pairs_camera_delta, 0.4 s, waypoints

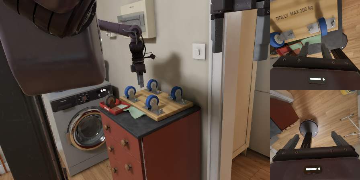R 204 -81 386, 11 94 32, 22 30 -93, 110. L 33 -34 1086, 12 94 33, 21 30 -93, 42. Base. Camera 513, -11 -94 -33

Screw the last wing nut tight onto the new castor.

R: position x=-1 y=+0 z=-1 | L: position x=-22 y=-10 z=-31 rotation rx=-2.5 ry=-18.8 rz=-6.0 | base forward=+0 left=+0 turn_left=+0.0
